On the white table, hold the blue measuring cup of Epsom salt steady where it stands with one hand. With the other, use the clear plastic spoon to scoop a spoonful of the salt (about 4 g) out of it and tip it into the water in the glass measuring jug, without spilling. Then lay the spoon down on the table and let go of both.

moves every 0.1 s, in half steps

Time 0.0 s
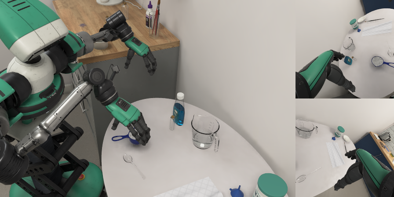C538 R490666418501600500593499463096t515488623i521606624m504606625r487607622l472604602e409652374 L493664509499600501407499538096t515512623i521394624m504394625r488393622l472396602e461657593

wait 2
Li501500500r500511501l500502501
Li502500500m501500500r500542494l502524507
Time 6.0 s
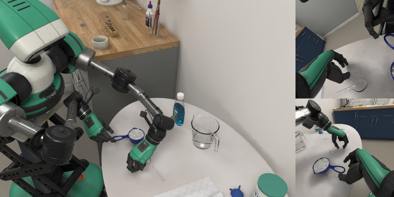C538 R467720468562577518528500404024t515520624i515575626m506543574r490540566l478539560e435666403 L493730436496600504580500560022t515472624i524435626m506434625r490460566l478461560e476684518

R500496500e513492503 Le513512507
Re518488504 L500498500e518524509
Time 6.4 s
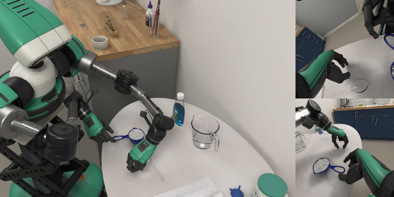C538 R467720468562577518528500404024t515520624i515575626m506543574r490540566l478539560e438664404 L493730436497600504580500560022t515472624i524435626m506434625r490460566l478461560e479688519

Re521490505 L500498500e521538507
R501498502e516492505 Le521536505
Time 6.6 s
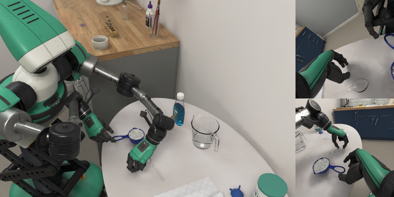C538 R467720468562577518528500404024t515520624i515575626m506543574r490540566l478539560e440663404 L494730436497600504580500560022t515472624i524435626m506434625r490460566l478461560e482692520

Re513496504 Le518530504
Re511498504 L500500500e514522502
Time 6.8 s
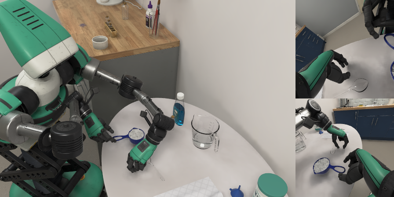C538 R467720468562577518528500404024t515520624i515575626m506543574r490540566l478539560e442663405 L494730436497600504580500560022t515472624i524435626m506434625r490460566l478461560e484695520

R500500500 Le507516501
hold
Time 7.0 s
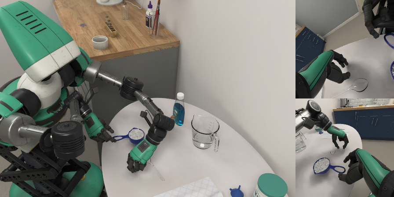C538 R467720468562577518528500404024t515520624i515575626m506543574r490540566l478539560e443663405 L494730436497600504580500560022t515472624i524435626m506434625r490460566l478461560e485697520

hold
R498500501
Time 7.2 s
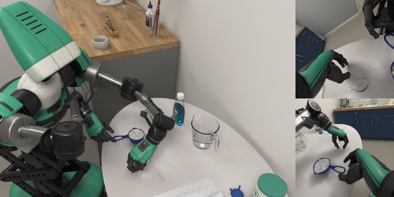C538 R467720468562577518528500404024t515520624i515575626m506543574r490540566l478539560e443663405 L494730436497600504580500560022t515472624i524435626m506434625r490460566l478461560e485697520

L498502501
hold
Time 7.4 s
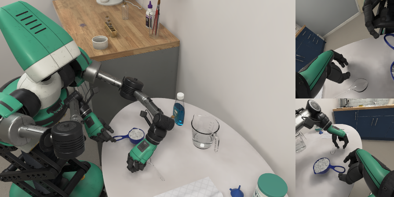C538 R467720468562577518528500404024t515520624i515575626m506543574r490540566l478539560e443663405 L493730436497600504580500560022t515472624i524435626m506434625r490460566l478461560e485697520

L502496499
L508488498
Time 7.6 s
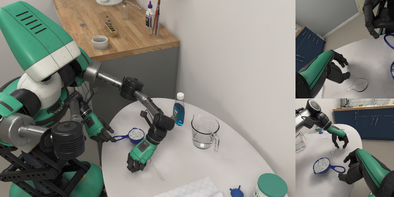C538 R467720468562577518528500404024t515520624i515575626m506543574r490540566l478539560e443663405 L494729436497600504580500560022t515472624i524435626m506434625r490460566l478461560e485697520

L520482499500502500500
L538480499500504500500
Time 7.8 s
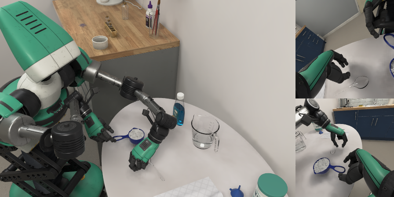C538 R467720468562577518528500404024t515520624i515575626m506543574r490540566l478539560e443663405 L496727436497600504580500560022t515472624i524435626m506434625r490460566l478461560e485696519

L554482496500506500500
L564490495500506500500
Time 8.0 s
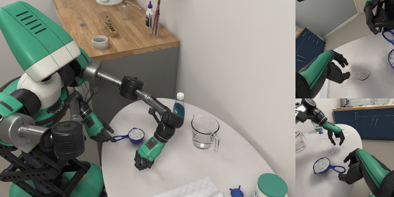C538 R467720468562577518528499404024t515520624i515575626m506543574r490540566l478539560e443663405 L503726435497600504582500558022t515472624i524435626m506434625r490460566l478461560e485692515

L560500495500506500500
L546504497
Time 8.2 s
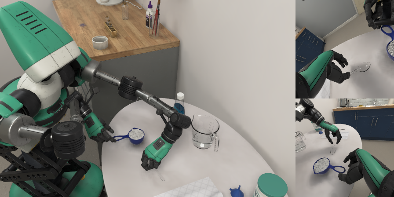C538 R467720468562577518528500404024t515520624i515575626m506543574r490540566l478539560e443663405 L509726435496600504583501556022t515472624i524435626m506434625r490460566l478461560e484688510

L529504499
hold
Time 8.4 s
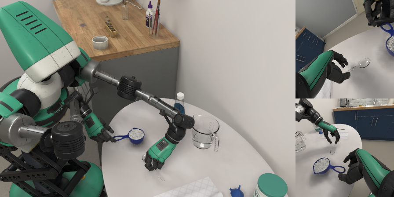C538 R467720468562577518528500404024t515520624i515575626m506543574r490540566l478539560e443663405 L511726435496600504583501556022t515472624i524435626m506434625r490460566l478461560e483686507

hold
hold
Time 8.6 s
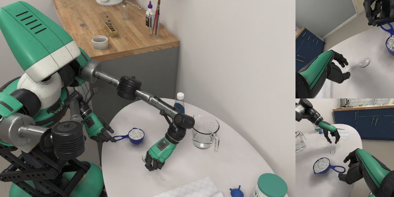C538 R467720468562577518528500404024t515520624i515575626m506543574r490540566l478539560e443663405 L511726435497600504583501556022t515472624i524435626m506434625r490460566l478461560e483686506

R504498503501498506500e496488502 L500508500
R505498506499498512500e497478504 L498516501
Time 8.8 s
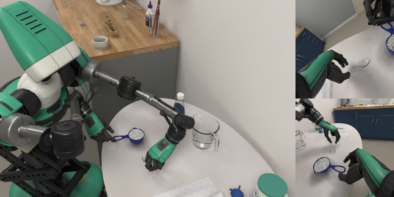C538 R467720468560578518529500404024t515520624i515575626m506543574r490540566l478539560e442662405 L511727435497600504583500556022t515472624i524435626m506434625r490460566l478461560e483686506

R508502507497498513500e499478507 L498524501500502500500
R508508507498498510500e500484509 L499526503
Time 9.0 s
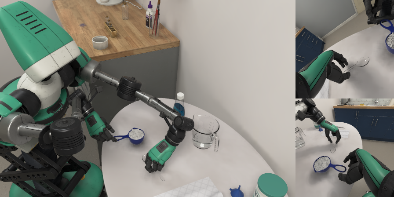C538 R468720469556581517529500404024t515520624i515575626m506543574r490540566l478539560e442660406 L511730435497600504583500556022t515472624i524435626m506434625r490460566l478461560e483687506

R509514504e501486511 L500522500
R508516503e501486515 L500514500
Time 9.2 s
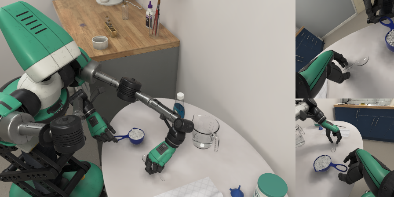C538 R469722470555582518530501404024t515520624i515575626m506543574r490540566l478539560e442658407 L511732435497600504583500555022t515472624i524435626m506434625r490460566l478461560e483688506

R505514502e501488511
R503508501e499484507
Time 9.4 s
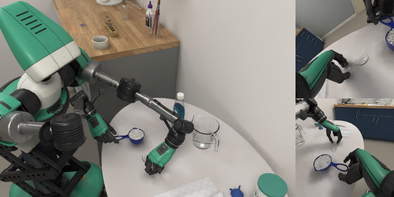C538 R469724470555582518529501404024t515520624i515575626m506543574r490540566l478539560e443657408 L511733435497600504583500555022t515472624i524435626m506434625r490460566l478461560e483688506

hold
hold
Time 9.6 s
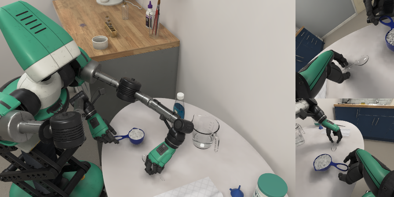C538 R469724470555582518530501404024t515520624i515575626m506543574r490540566l478539560e442656409 L511733435497600504583500555022t515472624i524435626m506434625r490460566l478461560e483688506

R500500500
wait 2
L500502500
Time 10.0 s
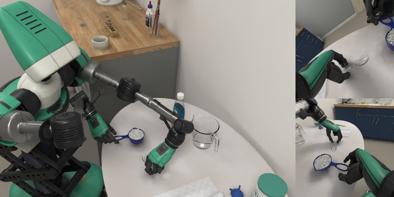C538 R469724470555582518530501404024t515520624i515575626m506543574r490540566l478539560e442656409 L511733435497600504583500555022t515472624i524435626m506434625r490460566l478461560e483688506

L500504500
L498504501
